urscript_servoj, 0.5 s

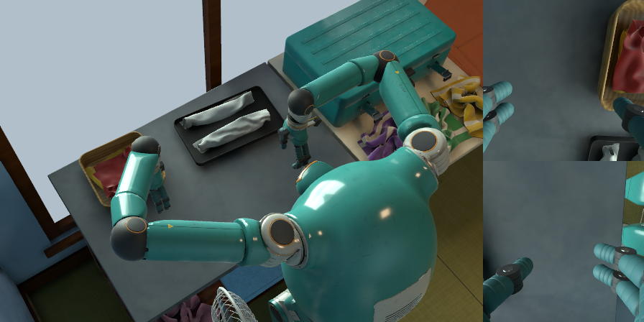R joints 84 42 -63 123 89 -94 -83, 320 -40 953, -5 6 -100, -100 1 5, 60, tips 0 -39 145, 12 38 147, -12 38 147. L joints 112 92 -111 113 -79 68 38, 415 374 967, 5 1 -100, 100 0 5, 99, tips 0 58 146, 12 -58 147, -12 -58 147. Torso joints 476. Base. Camera -393 620 2466, 43 -29 -85, -53 -85 2
servoj([1.4647, 0.7363, -1.0983, 2.1432, 1.5534, -1.6420, -1.4400]) # right
rq_move(134) # right
set_thumb([0.000, -0.039, 0.145]) # right
set_index([0.012, 0.038, 0.147]) # right
set_middle([-0.012, 0.038, 0.147]) # right
servoj([1.9571, 1.6137, -1.9383, 1.9701, -1.3808, 1.1876, 0.6559]) # left
rq_move(54) # left
set_thumb([0.000, 0.058, 0.146]) # left
set_index([0.012, -0.058, 0.147]) # left
set_middle([-0.012, -0.058, 0.147]) # left
set_torso([0.476])
set_base([0.000, 0.000, 0.0000])

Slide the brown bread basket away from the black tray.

servoj([1.4655, 0.7359, -1.0984, 2.1438, 1.5530, -1.6425, -1.4388]) # right
rq_move(133) # right
servoj([1.9796, 1.6771, -1.9173, 2.1108, -1.3781, 1.2509, 0.7210]) # left
rq_move(53) # left
set_thumb([0.000, 0.059, 0.145]) # left
